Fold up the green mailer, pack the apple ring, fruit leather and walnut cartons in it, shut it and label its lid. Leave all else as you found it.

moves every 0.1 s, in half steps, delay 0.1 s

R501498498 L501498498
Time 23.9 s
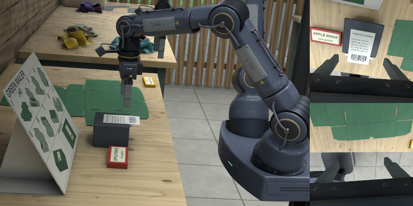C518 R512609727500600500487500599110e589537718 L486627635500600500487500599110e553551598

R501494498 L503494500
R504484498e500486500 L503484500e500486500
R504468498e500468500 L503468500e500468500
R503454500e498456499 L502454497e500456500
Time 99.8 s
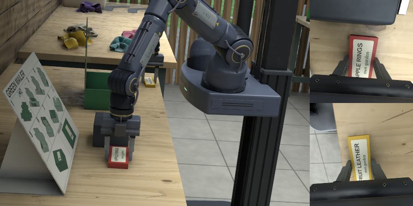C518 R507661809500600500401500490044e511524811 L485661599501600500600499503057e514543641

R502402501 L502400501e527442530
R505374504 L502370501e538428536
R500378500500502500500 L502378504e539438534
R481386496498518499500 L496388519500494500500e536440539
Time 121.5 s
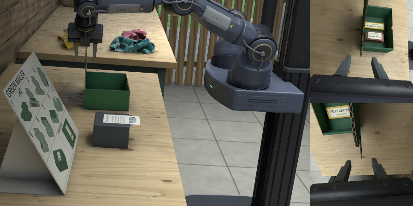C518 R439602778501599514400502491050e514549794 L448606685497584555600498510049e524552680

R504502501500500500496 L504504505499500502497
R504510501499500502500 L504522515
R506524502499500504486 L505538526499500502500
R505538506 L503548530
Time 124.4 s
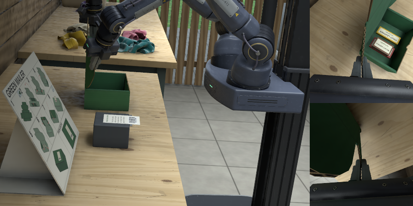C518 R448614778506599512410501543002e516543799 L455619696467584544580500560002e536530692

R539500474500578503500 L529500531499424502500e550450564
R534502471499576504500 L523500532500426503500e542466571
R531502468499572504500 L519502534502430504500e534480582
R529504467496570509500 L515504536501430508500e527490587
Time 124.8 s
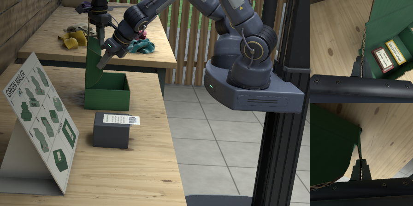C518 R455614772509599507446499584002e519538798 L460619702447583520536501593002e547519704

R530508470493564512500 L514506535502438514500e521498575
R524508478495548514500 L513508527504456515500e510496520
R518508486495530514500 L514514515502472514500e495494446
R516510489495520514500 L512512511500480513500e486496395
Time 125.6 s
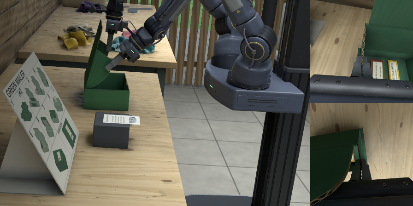C518 R463619765489599498495501600002e530525799 L465623709427567489485499599002e549518698

R531534505496500539500 L525530503496500539500
R526530505497500535510 L522528504497500535500
R519518502497500520507
L506506502501500506500
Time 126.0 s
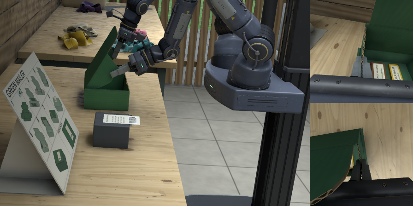C518 R468625766465594496494502600002e539518798 L470628710413548488486498599002e538527692

R501498498500500500500 L502502501
L502502501500500500500
hold
hold
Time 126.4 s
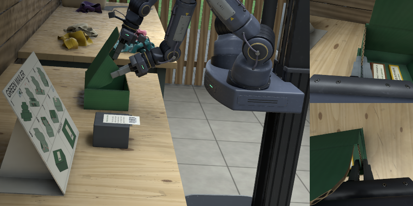C518 R469626766463593495494503600008e540517796 L470628710411545488485497599002e537529693

hold
R510516503 L507512500499500512500
R521532505499500502504 L512524501497500525500
R530536507 L513532502496500532500
R532520507498498499515 L510530503497500530500
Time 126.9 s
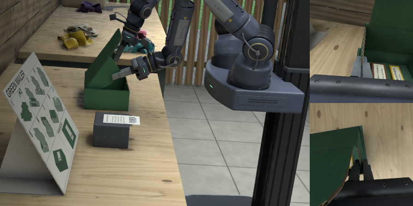C518 R471629766462593495494503600008e540517795 L471631710408536487485497599002e532535695

R535470516501490498500 L509520502498502519500
R532422531504480498526
R520406557512462497500
R501420576518444496538
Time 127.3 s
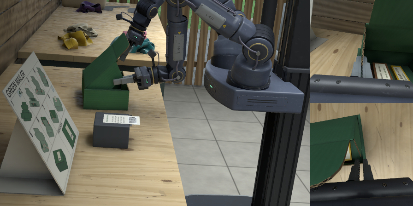C518 R476627768463593494489502599008e546513801 L472634710403522487486497599002e525546698

R487434565521434495500
R481442538521432495530
R475446504522434497500
R469450477522434497514
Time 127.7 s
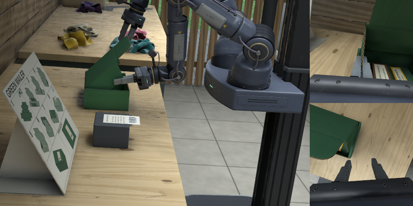C518 R476610782469595491446490584056e552512818 L473634710403522487486497599002e525546698

R468454459522432497500
R467458451522432497509
R469462435522434497500
R474468414520438497500
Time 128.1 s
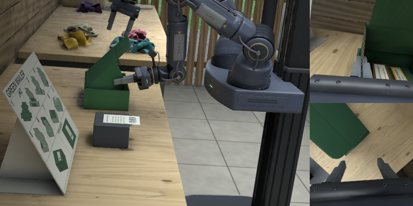C518 R469601775475597493413481546079e546515817 L473634710403522487487497599002e525546698

R487484396516450499500
R497500386511464498500
R504508381510470500500
R503508385507472500500
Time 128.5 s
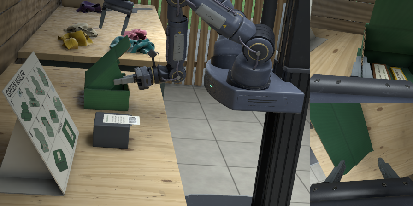C518 R465597755480598496402480509079e535521805 L473634710403522487486497599002e525546698

R504506404507478500500
R504504431506484499500
R503502462
hold
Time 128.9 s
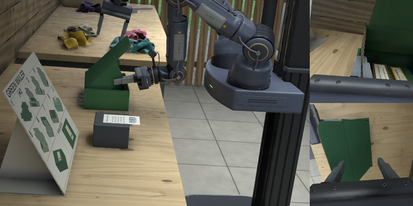C518 R465599736481598498402481493079e530527791 L473634710403522488487497599002e525546699

hold
hold
hold
R508506503
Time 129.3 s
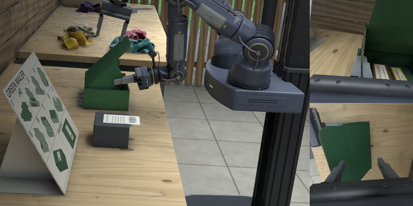C518 R465599733481598498402481490079e529527790 L473634710403522488487497599002e525546699

R516514505
R522518507
R525520503
R525526503
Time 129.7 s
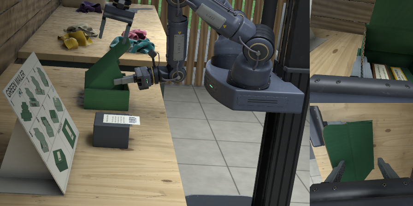C518 R468602734481598498402481490079e530526791 L473634710403522488487497599002e525546698

R526534502
R519542502 L500502500
R512548501
R502550501
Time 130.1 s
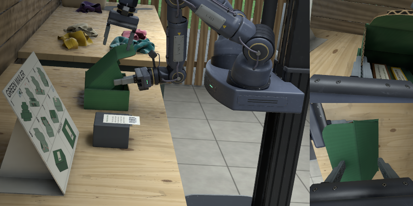C518 R471607734481598498402481490079e531525792 L473635710403521488487497599002e524547699

R493548500500502497489
R490550500502502474500
R490552500505500456476
R488540499503500472500 L503502502502500497500
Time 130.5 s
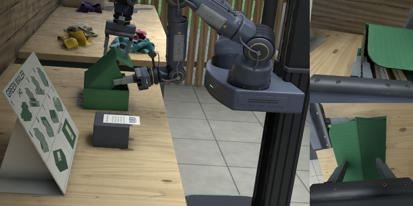C518 R471618734495600499401494491063e526531790 L472635710403521487486497599002e524546699

R490520497499500504488 L506502502
R493510500496500522500
R496508499496500522496
R496508499499502514500
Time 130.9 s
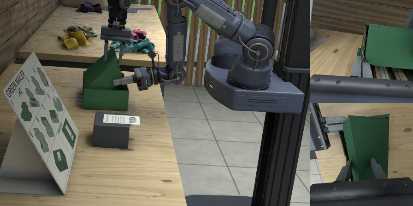C518 R469621734495600499401495490045e522535788 L472635710403521487486497599002e524547699

hold
hold
L503500502502502497516
hold
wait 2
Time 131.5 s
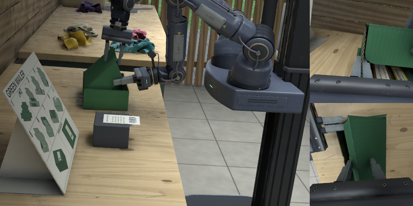C518 R469622734489599499401489491043e524534788 L472635710403522487486497599002e524546699

hold
hold
L506496502
L522492504
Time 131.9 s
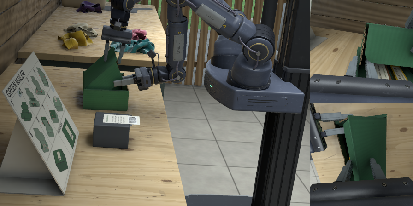C518 R469622734489599499401489491043e524534788 L472635710403523487486497599018e524546698

R499504502499500502500 L541486505
L556484509
L554486501503496502503
L534486458513478502500
